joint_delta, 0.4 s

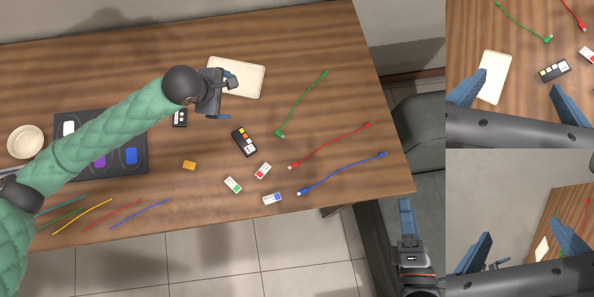R joints 40 32 -35 106 42 -30 -113, 916 -86 325, 78 62 -4, 29 -43 -86, 88. L joints 45 48 -30 97 -124 79 -35, 910 412 233, 54 -18 -82, -76 -51 -39, 96. Torso joints 704. Camera 558 119 1107, 25 22 -94, 65 -76 -1

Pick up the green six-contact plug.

R487459516465533515549471 L585415401357508574379472
